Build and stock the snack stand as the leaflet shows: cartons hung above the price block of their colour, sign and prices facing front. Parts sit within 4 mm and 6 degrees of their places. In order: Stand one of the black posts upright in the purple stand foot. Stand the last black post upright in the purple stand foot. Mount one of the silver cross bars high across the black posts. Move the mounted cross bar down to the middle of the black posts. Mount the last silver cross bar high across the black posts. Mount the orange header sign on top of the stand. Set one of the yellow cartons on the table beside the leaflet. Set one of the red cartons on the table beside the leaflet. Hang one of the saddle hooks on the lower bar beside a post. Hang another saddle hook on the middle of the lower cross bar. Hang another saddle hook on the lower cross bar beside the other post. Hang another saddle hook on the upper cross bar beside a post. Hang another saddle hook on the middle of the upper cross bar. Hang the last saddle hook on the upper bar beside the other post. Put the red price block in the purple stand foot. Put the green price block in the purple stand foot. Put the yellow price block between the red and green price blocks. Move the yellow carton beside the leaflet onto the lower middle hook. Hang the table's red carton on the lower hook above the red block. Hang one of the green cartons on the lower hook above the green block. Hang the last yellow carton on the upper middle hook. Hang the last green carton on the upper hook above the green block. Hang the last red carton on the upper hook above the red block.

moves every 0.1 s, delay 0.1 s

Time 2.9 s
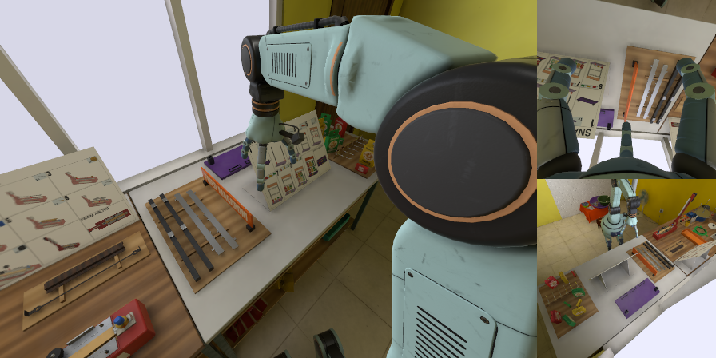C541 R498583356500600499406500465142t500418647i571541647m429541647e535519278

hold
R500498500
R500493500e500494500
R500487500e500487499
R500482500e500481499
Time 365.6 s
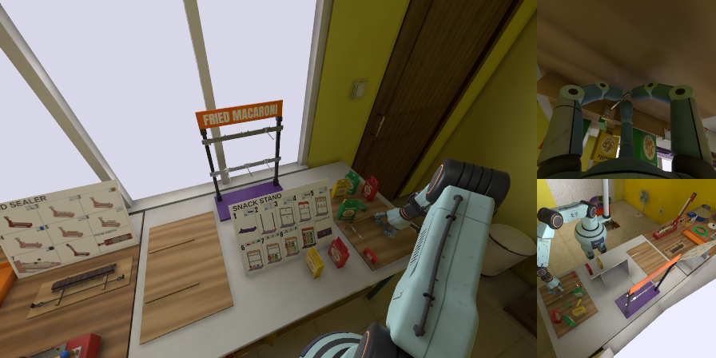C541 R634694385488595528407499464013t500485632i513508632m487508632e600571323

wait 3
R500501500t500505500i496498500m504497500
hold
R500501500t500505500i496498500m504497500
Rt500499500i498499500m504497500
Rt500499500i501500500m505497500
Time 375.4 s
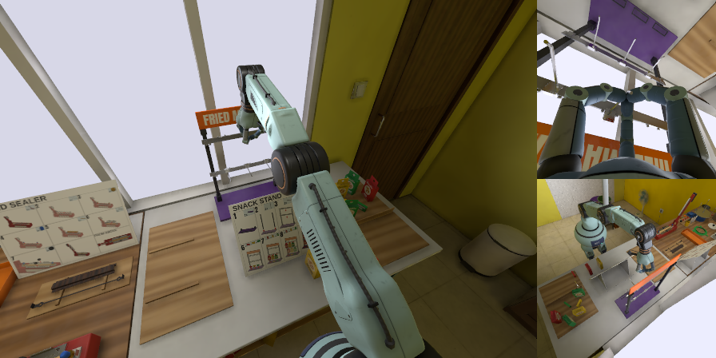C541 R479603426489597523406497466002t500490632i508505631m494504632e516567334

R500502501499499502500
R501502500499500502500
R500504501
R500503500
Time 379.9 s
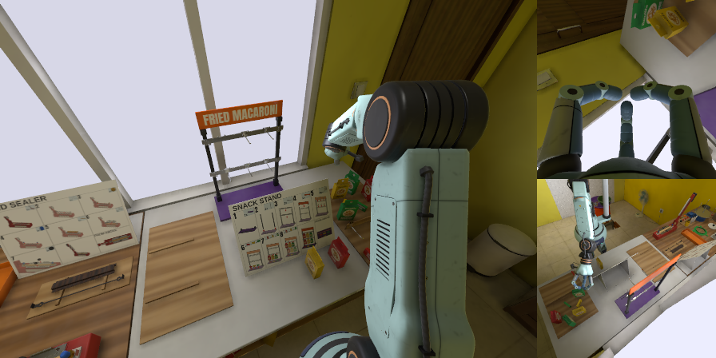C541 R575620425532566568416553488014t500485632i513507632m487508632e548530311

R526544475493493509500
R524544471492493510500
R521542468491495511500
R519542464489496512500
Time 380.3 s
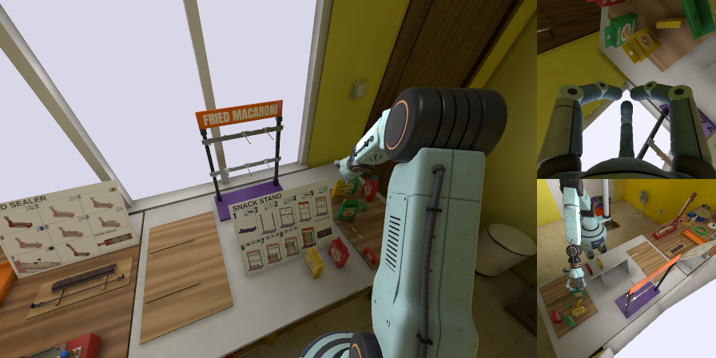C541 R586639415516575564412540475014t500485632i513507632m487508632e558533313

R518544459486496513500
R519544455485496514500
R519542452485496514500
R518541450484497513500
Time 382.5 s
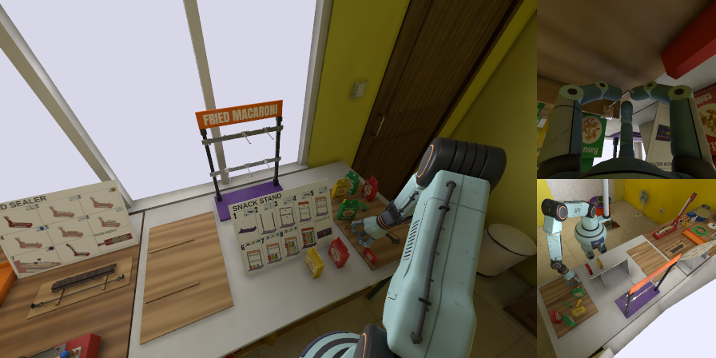C541 R600693372474594522410484459014t500485632i513507632m487508632e589559324

hold
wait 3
R501502500t500505500i496498500m504498500
R501503500
Rt500505500i496497500m504498500
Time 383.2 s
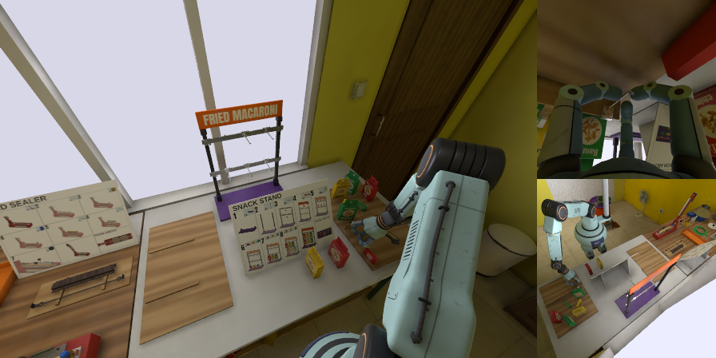C541 R600694372474594522410484459012t500486632i512507633m488507632e589560324

Rt500499500i500499500m504497500
Rm504497500
Ri501500499m504497500
R500500500502500501500t500502499i497498498m501499499
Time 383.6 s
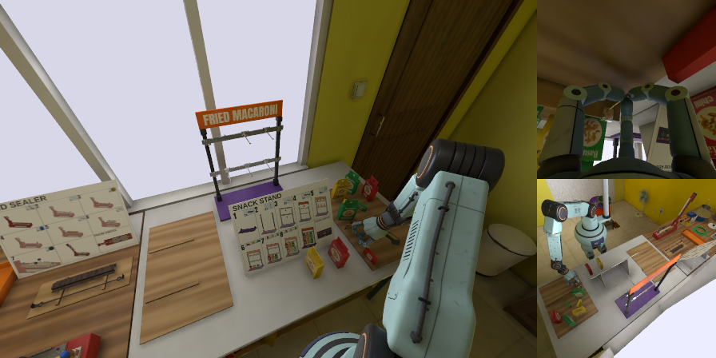C541 R600694372474594522410484459006t500488633i510506633m492505633e589560324

R500501499505500502500t500505498i493496496m504498496
R501500499506500502500t500507496i490494493m506496493
R501499500505500501500t500507496i492495494m507495494
R500498500i493495495
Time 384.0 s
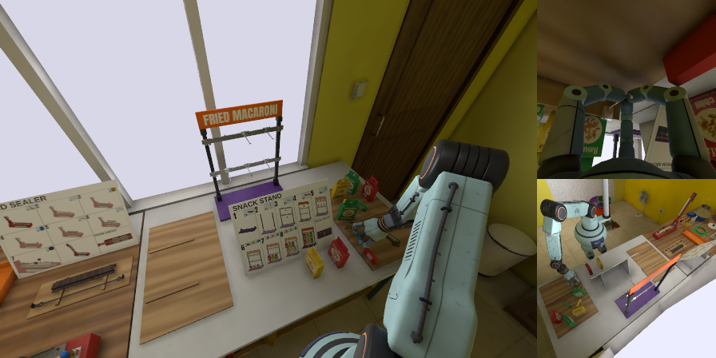C541 R600694372472592527410485459002t500489632i507505632m494504631e590560323

R500498500501500501500
hold
R500499500m506496495
hold
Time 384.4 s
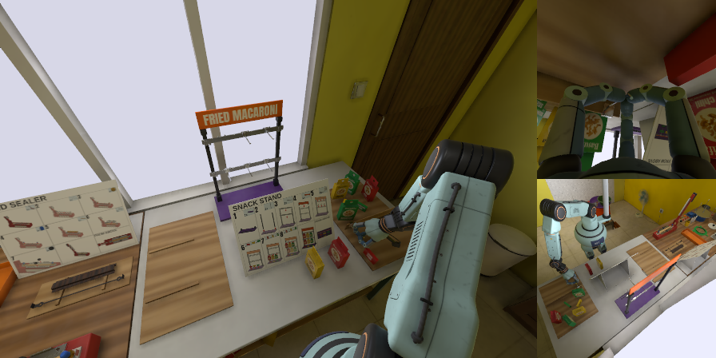C541 R600693372471591529410485458001t500490632i507505632m495504631e591560323

hold
hold
R500501500499501500500
hold
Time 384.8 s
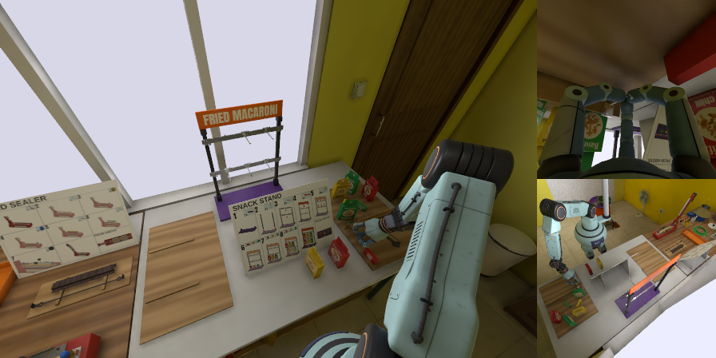C541 R600693372471591529410485458001t500490632i507505632m495504631e591559323

R500502500499501500500
R500502500499500499500
hold
hold
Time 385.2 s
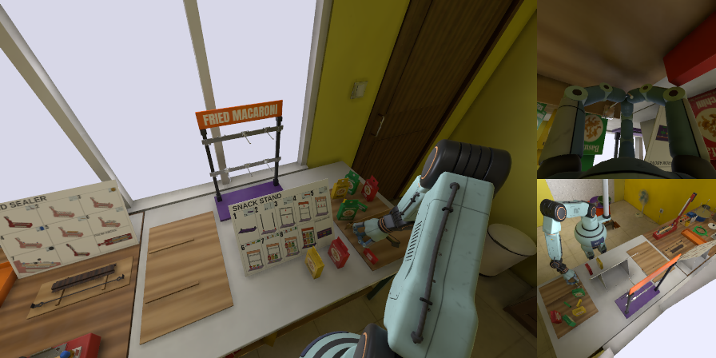C541 R600694372472592528410485459001t500490632i507505632m495504631e591560323

R500500500500500501500t500506496i494494495
R500500500501501501500
R500499500502501501500
hold
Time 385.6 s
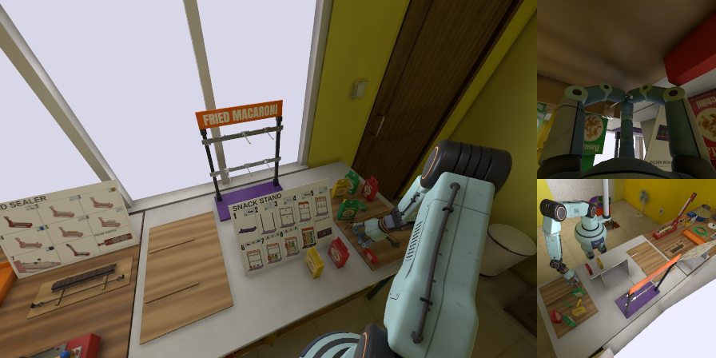C541 R600694372472591529410485460001t500490632i507505632m495504631e591560323

R500499500
R500499500
hold
R500499500
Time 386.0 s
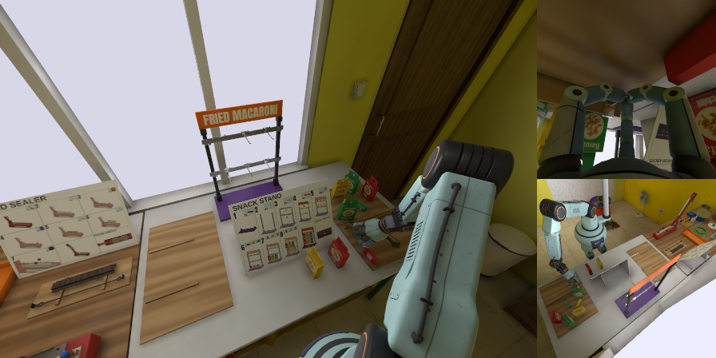C541 R600693372471591530410485460001t500490632i507505632m495504631e591559323

hold
hold
hold
R500501500498499499500t500503498i497497498m503498498
R500501500495499498500t500499500i499500500m501500500
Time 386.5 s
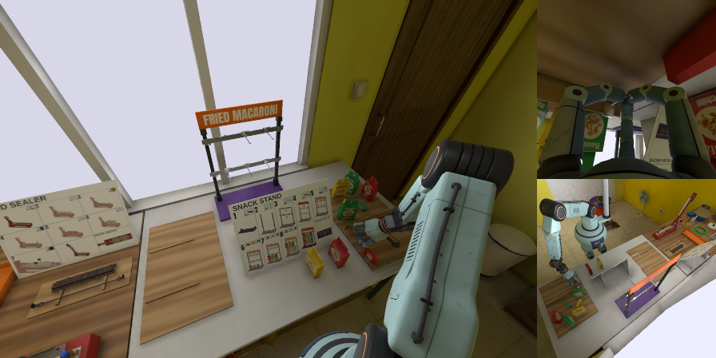C541 R600693372471591530410485460001t500490632i507505632m495504631e591559323

R500501500494499497500t500498500i502501500m498501500
R500501501495499497500t500496500i504502500m496502500
hold
R500500500499500500500
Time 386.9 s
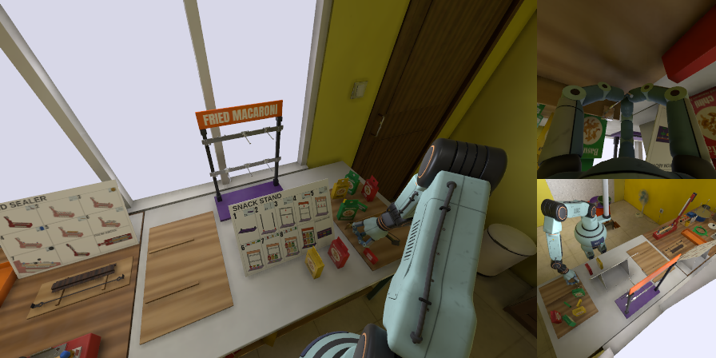C541 R600694372474594523410485459005t500487632i509506632m493505631e589559324

R500500499499500500500t500501500i502501500m497502500
Rt500501500m497502501
R500499500t500500501m497501501
Rt500499500i501500500
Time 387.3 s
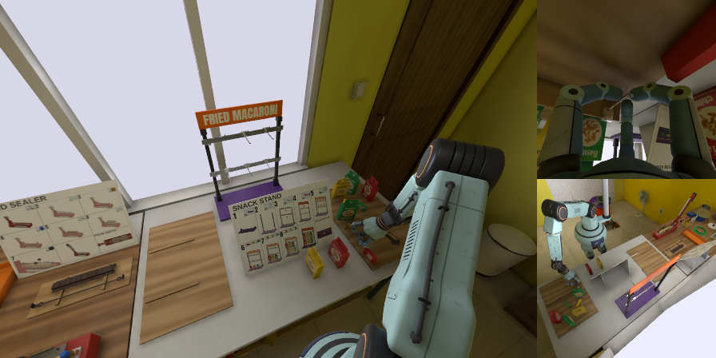C541 R600694372474594522410485460011t500486632i512508632m489507631e589560324

Rt500499500
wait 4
Rt500505500i496498500m504498500
hold
Rt500505500i496497500m504498500
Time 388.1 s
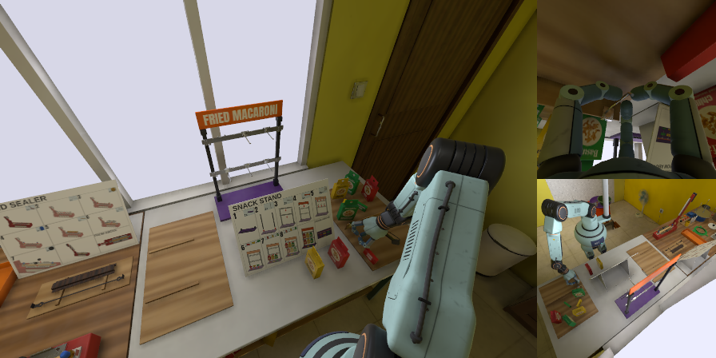C541 R600694372474594522410485460012t500486632i512507632m488507632e589559324

R500500501t500499500i501500500m504498500
Ri501500500m504498500
Rm504497500
R500500500t500502499i498498499m501499499
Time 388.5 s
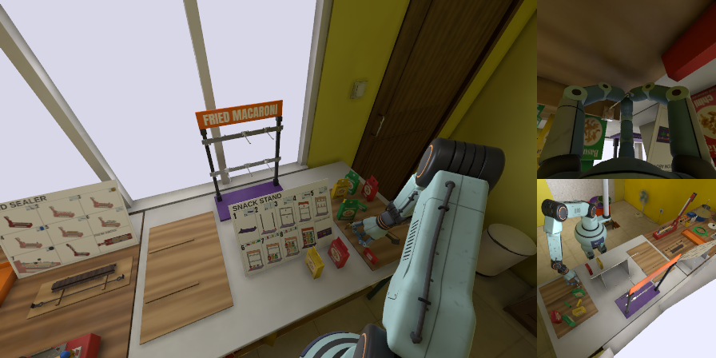C541 R600694372474594522410485460006t500488633i511507633m494504633e589559324

Rt500505498i495496497m503498497
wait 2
Rm503497497
hold
R500500500501500501500
R500500500503500502500
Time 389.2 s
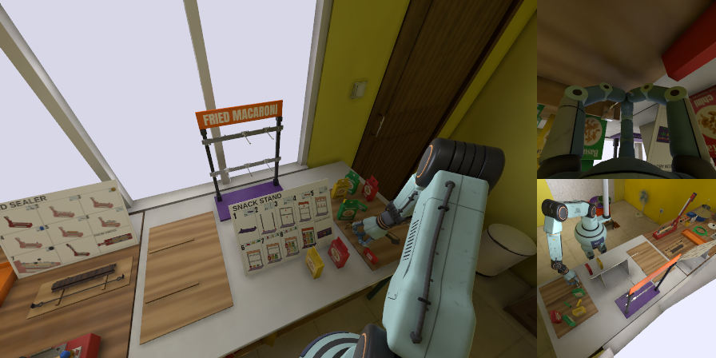C541 R600694372474594522410485460002t500490632i508506632m495504632e589559324

R500500499504501502500
R501499499504501501500
R501498500503501501500
R500498500i497498498
